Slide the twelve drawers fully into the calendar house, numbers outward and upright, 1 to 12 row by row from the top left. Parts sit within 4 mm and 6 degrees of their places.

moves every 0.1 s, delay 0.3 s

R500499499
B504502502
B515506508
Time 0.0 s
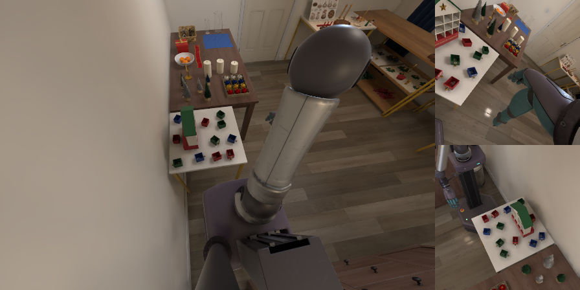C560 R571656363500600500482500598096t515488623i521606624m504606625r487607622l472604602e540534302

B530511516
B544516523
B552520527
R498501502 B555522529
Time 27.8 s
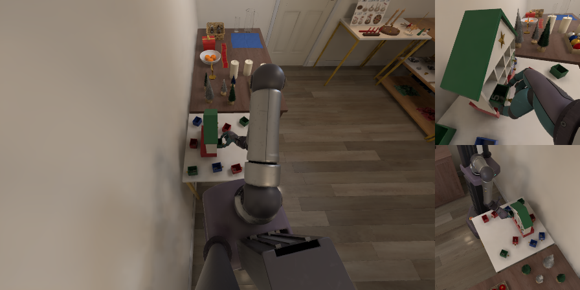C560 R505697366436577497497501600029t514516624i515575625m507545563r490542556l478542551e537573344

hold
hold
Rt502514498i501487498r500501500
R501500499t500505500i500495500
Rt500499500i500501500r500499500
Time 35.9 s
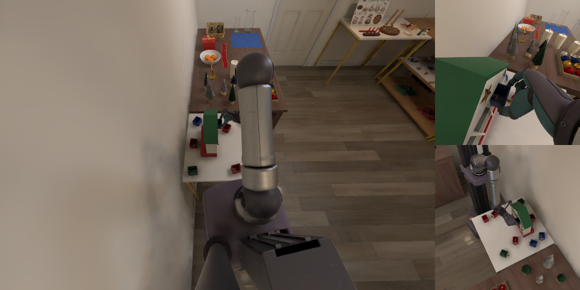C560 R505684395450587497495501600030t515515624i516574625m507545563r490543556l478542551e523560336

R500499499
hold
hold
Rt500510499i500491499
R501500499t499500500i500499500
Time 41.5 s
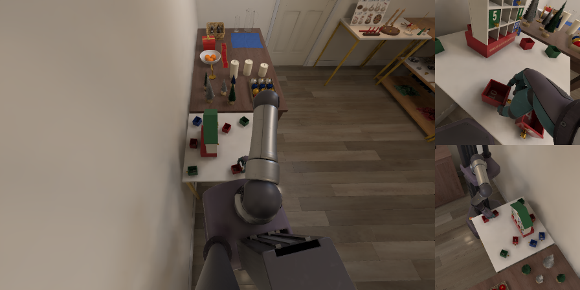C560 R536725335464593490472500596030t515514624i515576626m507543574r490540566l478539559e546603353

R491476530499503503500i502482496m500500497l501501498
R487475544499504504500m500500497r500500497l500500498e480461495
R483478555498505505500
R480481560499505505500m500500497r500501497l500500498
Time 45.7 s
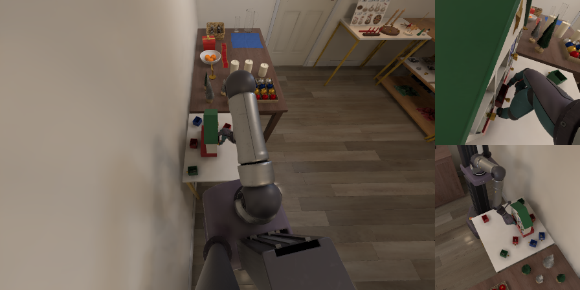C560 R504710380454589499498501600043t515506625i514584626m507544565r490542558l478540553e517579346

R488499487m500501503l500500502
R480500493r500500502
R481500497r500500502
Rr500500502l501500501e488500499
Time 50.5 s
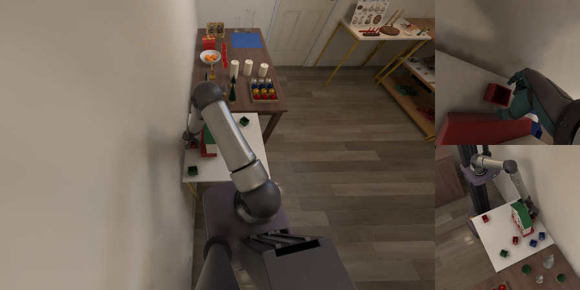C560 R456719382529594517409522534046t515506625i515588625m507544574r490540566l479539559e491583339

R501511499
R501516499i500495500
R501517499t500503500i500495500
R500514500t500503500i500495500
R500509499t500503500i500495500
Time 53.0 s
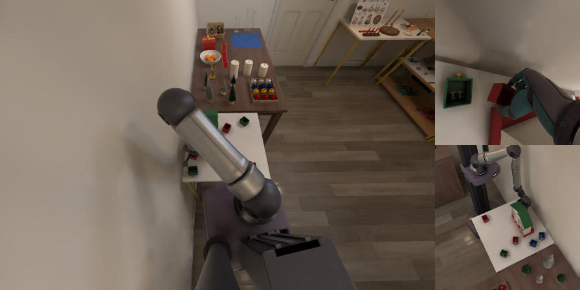C560 R460712352525596513414516549031t515514624i515576625m507545563r490541557l478541552e472571316

R555500475503513502500
R560502481503514501500
R563502490502514501500
R566504497501515500500
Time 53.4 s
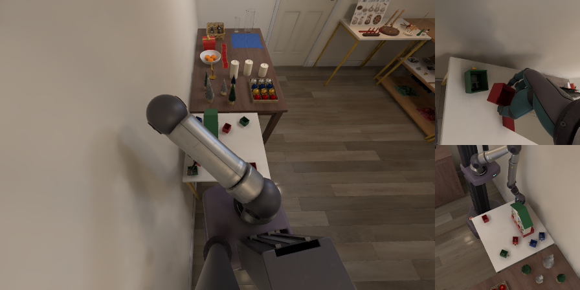C560 R471710341524596513420512559031t515514624i515576625m507545563r490542556l478542551e468571310

R562504505501514500500e515521534
R557505511500513500500e520518535
R551505518499512500500e523513533
R545505525498511499500e529506532
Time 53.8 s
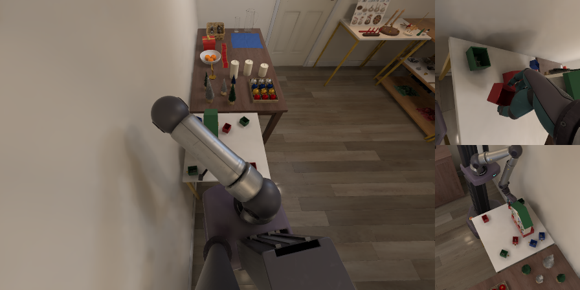C560 R490711337525596511431509571032t515514624i515576625m507545563r490542556l478542551e469576316

R540506531496511498500e531500528
R535506537496511498500e532496524
R529508543495511497500e529495520
R522510546495511496500e525496516
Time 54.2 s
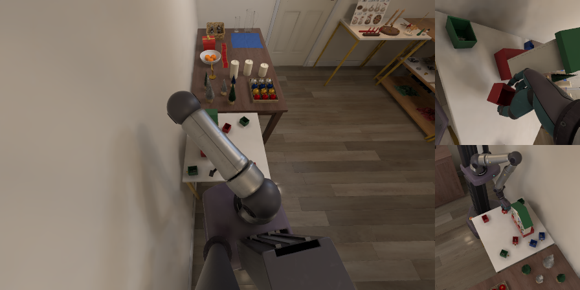C560 R506713340526596508440510579031t515514624i515576625m507545563r490542556l478542551e476581327

R514514546494509496500e519501514
R507518541495508496500e513509512
R502523529496505497500e505518511
R500525516
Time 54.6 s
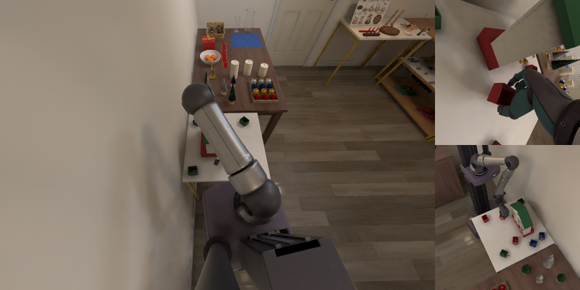C560 R517716354529596499452516586031t515514624i515576625m507545563r490542556l478542551e485580334

R500519506
hold
R501504499
hold
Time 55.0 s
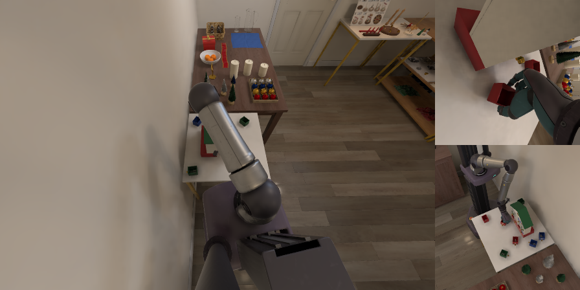C560 R519723365532594491459522588031t515514624i515576625m507545563r490542556l478542551e488584338

hold
hold
Rt500509499i501491499
R501501500t500499500i500500501
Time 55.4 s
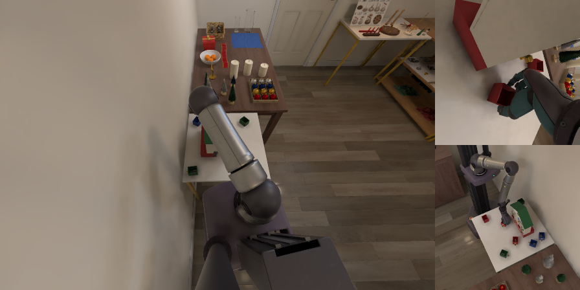C560 R519726365533594491459523588032t515514624i515576625m507545563r490542556l478542551e488587339

Rt500498500i500502500
R501499500t500496500i500504500
R501488499t500493500i500510499m500499503r500499502l500499501
R501477499500500501500t500493500m500499506r500497503l501498505
R502474499498499508500t500497500i500505500r500499506l500499503
R505479500496498517500m500500506r500499504l501498504e570468518
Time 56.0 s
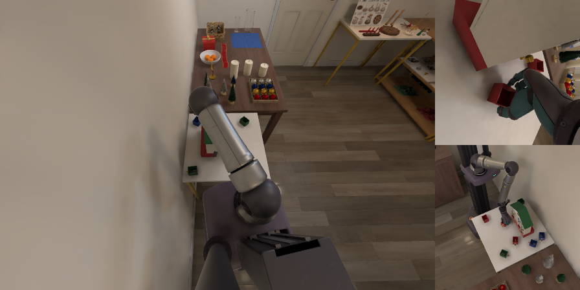C560 R519726365533594491459522588035t515512624i515578626m507545563r490542556l478542551e488588339

R509484503494498525500t500501500m500500506r500500503l501498503e598474525
R512486505492497531500r500500502e616484523
R514488507491497534500r500500502l500500502e623495516
R517491508490496535500r500500502e615507509
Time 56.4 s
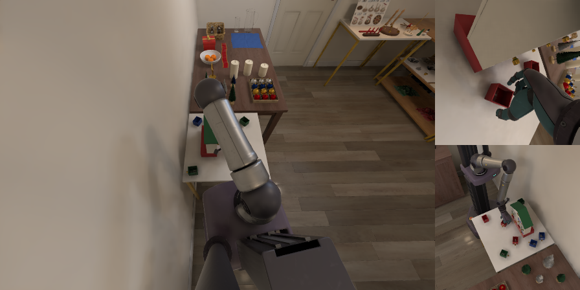C560 R519719365526596490457521588045t515506624i515587625m507544569r490540561l478540555e497579340

R519498508489496535500r500500502l500500502e596524506
R519504507488496535500r500500502e572539507
R516509504487496533500l500500501
R511511501487496530500
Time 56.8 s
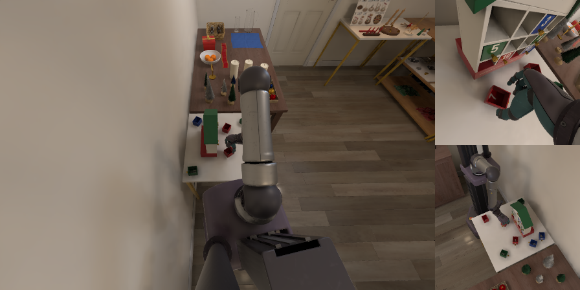C560 R521716367493598482448512585044t515506624i515587626m507544574r490540564l479539558e532576346

R507509499490497521500
hold
R501501499498500505500
hold
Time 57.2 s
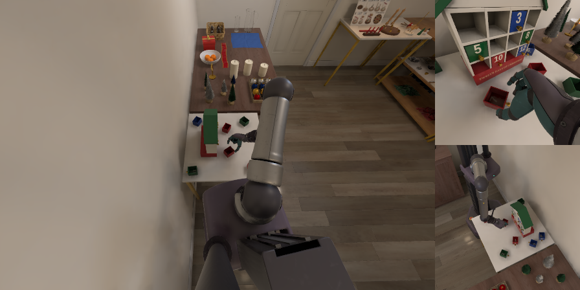C560 R524717369460586469442502581044t515506624i515587626m507544574r490540566l479539560e551588348

hold
hold
R500500499
hold
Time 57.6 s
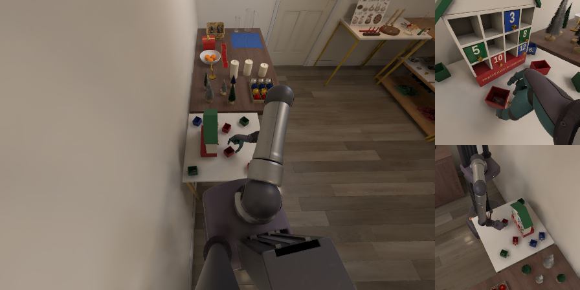C560 R525718368451580464441500580044t515506624i515587626m507544574r490540566l478539560e555594349

hold
R499499499
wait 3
R500506499500501500500t500503500i500497500
R500512499t500504500i500496500
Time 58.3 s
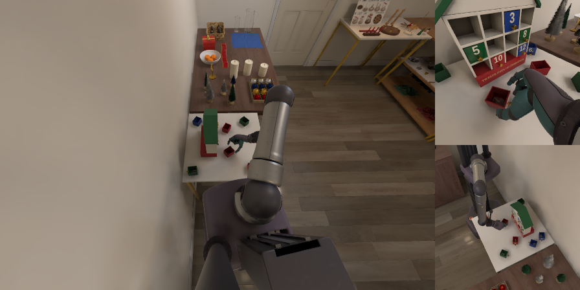C560 R525718368451580464441500581044t515506624i515587626m507544574r490540566l478539560e555594349

R500517499t500504500i500496500
R500518500500501500500t500504500i500495500
R500514499t500504500i500495500
R500509499t500504500i500495500
R500504499t500503500i500495500
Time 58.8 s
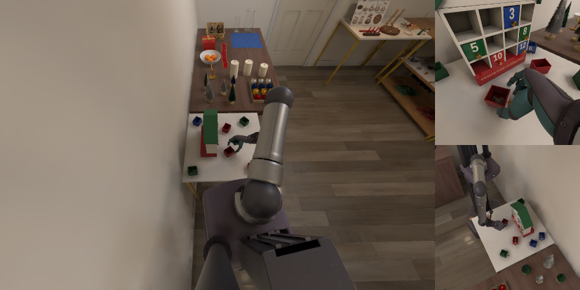C560 R525721368451580465441500581039t515510624i515583626m507544574r490540566l478539560e555597350

Rt500503500i500495500
Rt500499500i500499500
Rt500506499i500494499r500501499
Rt501513499i501488498m500500497r500500497l501501498
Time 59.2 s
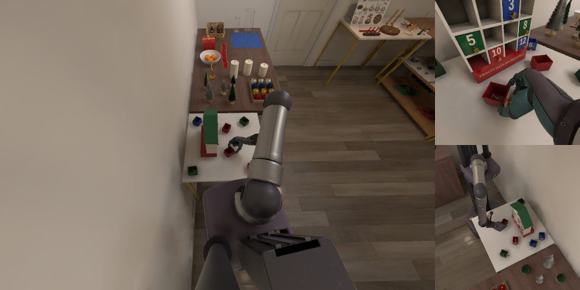C560 R525725368451580465442500581032t515514624i515578626m507544574r490540566l478539560e555601350

R500498500500501500500t501518497i502483496
R500489503500504501500i502484497m500500497r500500497l501501497
R499477509499509502500t501519497i502482497m500500497r500500497
R499465519498514503500t501518497m500500497r500500497l500500498
R498459530497517504500m500500497r500500497l500500498
R496457538497518505500e500470492
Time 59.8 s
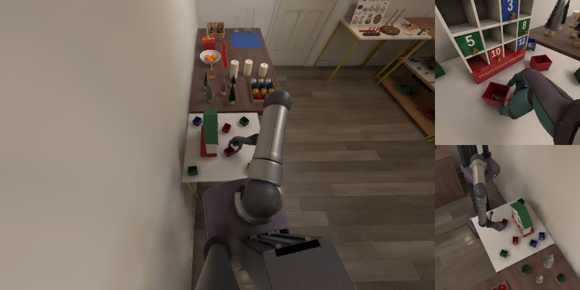C560 R524724369450579466444500583029t515516624i515575625m507544570r490540562l479540557e556600350

R493459543497519506500m500500497r500501497l500501498e499472492
R490461545498519506500
R486464545498520506500m500500497l500501498
R481471537499518505500m500501498r499501498l500501498
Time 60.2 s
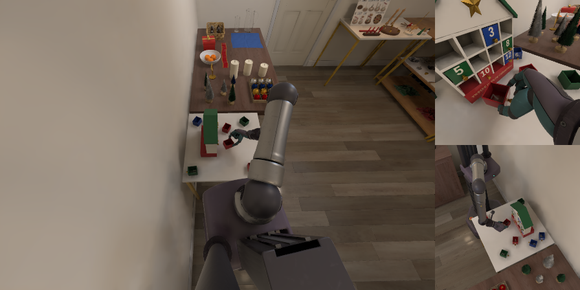C560 R523711379441576473459501591029t515516624i515575626m507544567r490540559l479540554e556591348

R478479527499516504500
R482487515
R489494506500506502500m500500499r500502499l500500499
hold
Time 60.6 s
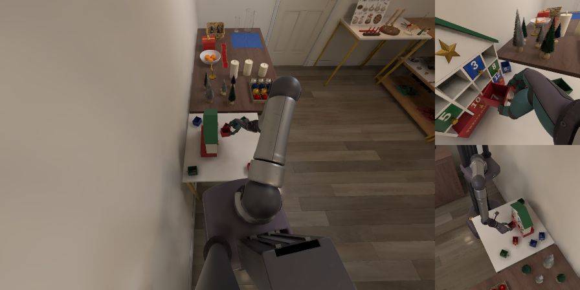C560 R519700393432572485479501598029t515516624i515575626m507545564r490541557l478541552e554583346

hold
hold
hold
R496499499
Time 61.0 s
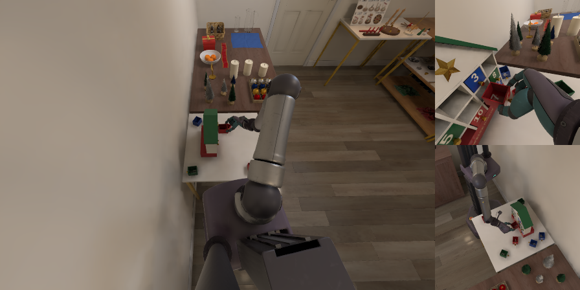C560 R515698396430570490486501599030t515516624i515575626m507545563r490543555l478542551e553581345

R493499500
R491501501
R491502502
R490500500500502498500
R487497497501505495500
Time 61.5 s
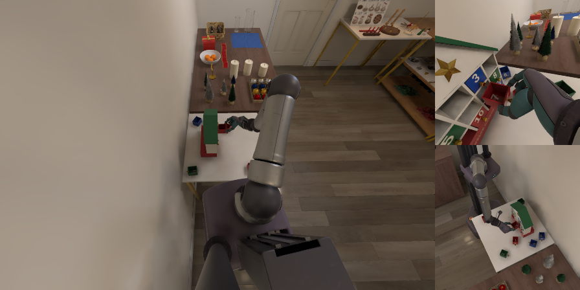C560 R514698396429570490487501599030t515516624i515575626m507545562r490543555l478542551e552581345

R481494494501508492500
R476493491502509490500
R473494492501508492500
R473496493501506494500
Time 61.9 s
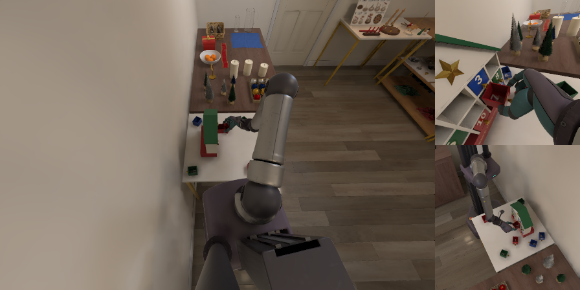C560 R510698396431572492489501599030t514515624i515575626m507545562r490543555l478542551e550581346

R481498496
hold
hold
hold
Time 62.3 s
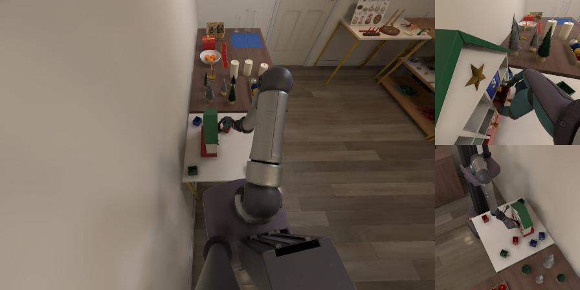C560 R502697395437578499498500600030t514515624i515575626m507545562r490543555l478542551e543575345

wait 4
R501498500
hold
hold
R500499499
Rt503519497
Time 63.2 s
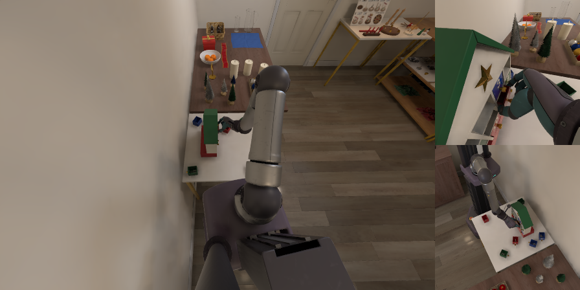C560 R501697394438578499498500600030t515515624i515575626m507545562r490543555l478542551e541574345

hold
Rt501510499i500491499
R500500499t499500500i500499500
Rt499498500i500502500
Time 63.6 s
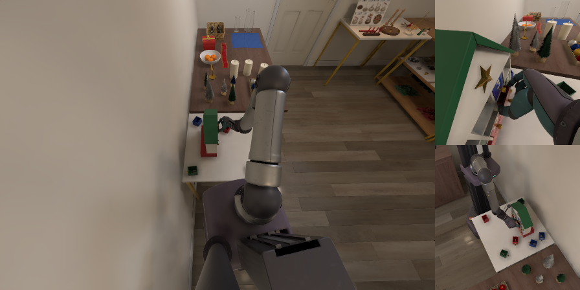C560 R501697395438578499498500600030t515515624i515575626m507545562r490543555l478542551e541574344

Rt499496500i501504500
R505500498t500490500i501512500m500499503r500499502l500499501
R512500497500500501500t500492500i500511500m500499507r500498506l501497503
R517500491500500502500t500496500i499506499m500498507r500499504l501498505
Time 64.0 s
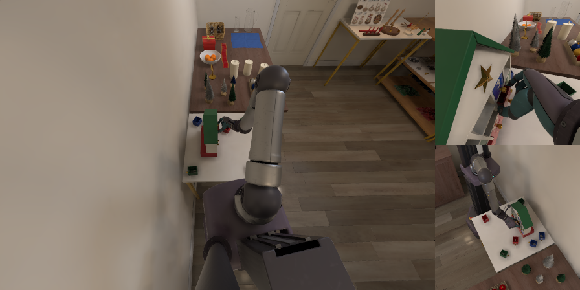C560 R501697395438578499498500600033t515513624i515577626m507545562r490543555l478542551e541574344

R516500483t500501500m500500506r500497504
R511500478500500502500m500500505r500498504l500500502
R503499479l500501503
R494499484
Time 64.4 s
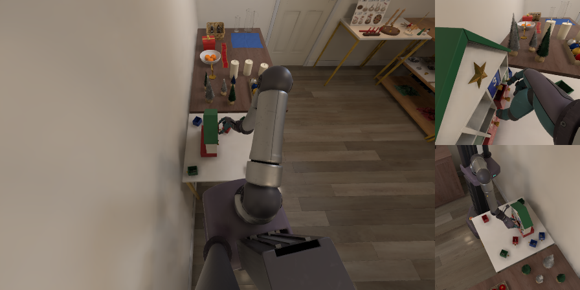C560 R504697393437578499498500600045t515505624i515587625m507543569r490541560l479539555e543574344

R484499491r500500502l500500502
R481499496m500500501l500500501
R485500498
Rr500501501l501500501
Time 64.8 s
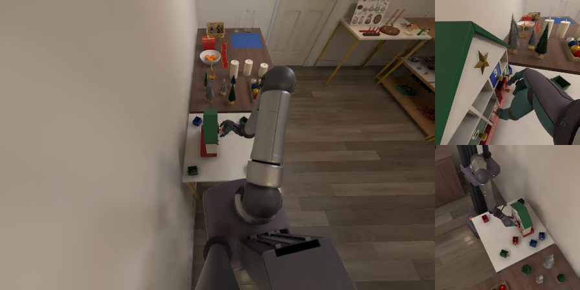C560 R505697387436577499499500600043t515507624i515587625m507543573r490539564l478540558e545574344

hold
hold
hold
R511497494l500499500
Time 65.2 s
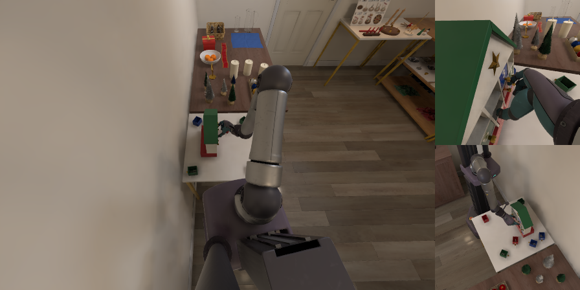C560 R500697387436577499498500600043t515507624i515587625m507543574r490540566l479540559e542574344

R521495488
R529491475
R528489464
R524486454
R519485450
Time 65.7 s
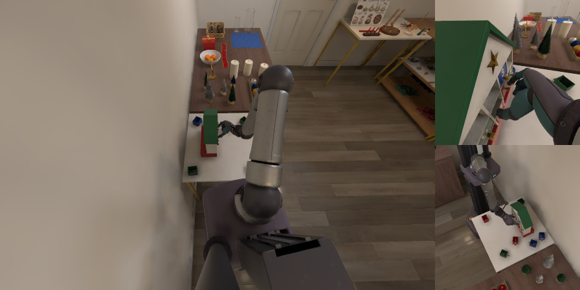C560 R503697386436577499498500600043t515507624i515587625m507543574r490540566l479539559e544573343

R514486452
R509487458
R505491472
hold
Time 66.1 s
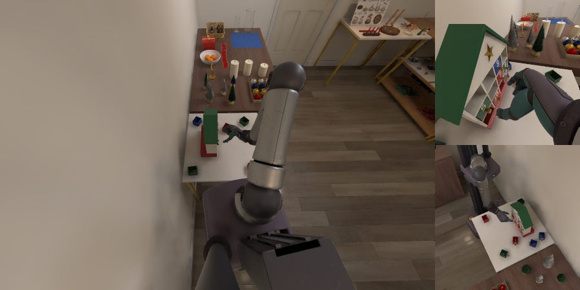C560 R511693373436577499499500600043t515507624i515587625m507543574r490540566l479539559e549568340

hold
hold
hold
B498498502
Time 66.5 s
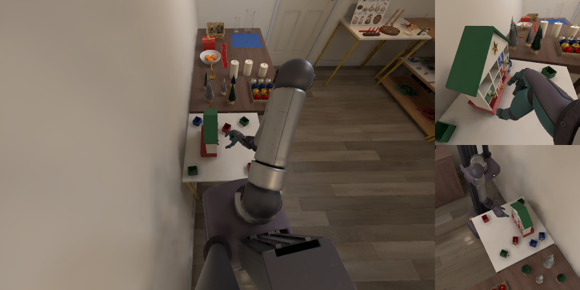C560 R513690363436577499499499600043t515507624i515587625m507543574r490540566l479539559e551565337

B493491507
B486482515
B479471523
R503499498 B473462530
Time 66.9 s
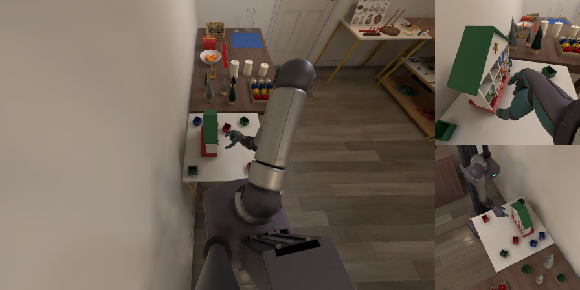C560 R513690362436577499498500600043t515507624i515587625m507543574r490540566l479539559e552565337

B468455536
B465450540
B462446543
B461444545
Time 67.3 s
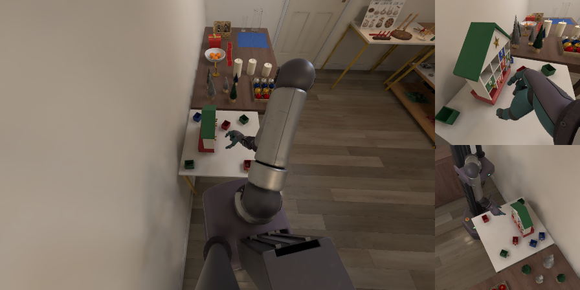C560 R514689362436577499498500600043t515507624i515587625m507543574r490540566l479539559e551565338

B461444545
B463446544
B465450540
B469456536
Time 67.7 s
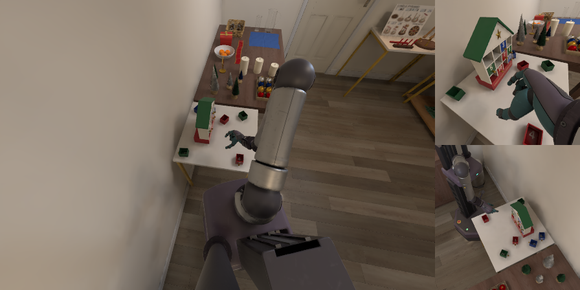C560 R513689362436577499498500600043t515507624i515587625m507543574r490540566l479539559e550565338

B474464530
B480472523
B486481515
B493491507
